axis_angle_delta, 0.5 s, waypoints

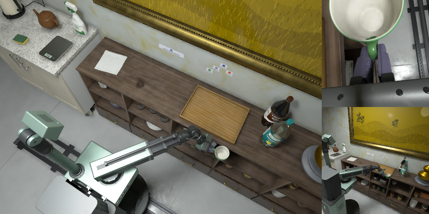R 482 -449 347, 3 -73 -68, -100 -4 0, 11. Base. Camera -59 -416 1764, 40 24 -89, 51 -86 0

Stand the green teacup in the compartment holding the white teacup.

position: -0.1 0.0 0.1; rotation: -0.98 -0.21 -0.02 0.2; gripper: 0.0
base: 0.2 -14.6 0.0
